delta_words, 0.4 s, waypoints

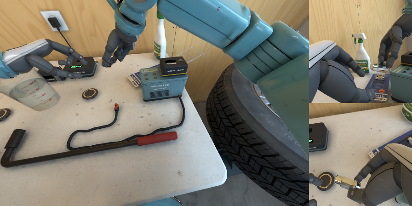R -144 177 301, -68 69 -24, 18 47 86, 7, tips 15 31 124, 16 61 125, 6 45 62. L -230 183 280, 76 64 13, -26 48 -84, 17, tips 15 -24 125, 15 -69 126, 7 -43 75. Base. Head -4 52. Camera 352, 0 79 62, 100 0 0

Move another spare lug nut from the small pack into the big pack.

R left 21 down 23 near 23 tipnear 1 ccw 5 tipleft 6 close 7t502516495i502485495m500500500 L away 1 tipaway 0 open 1t500500500i500500500m500500500 B500500500
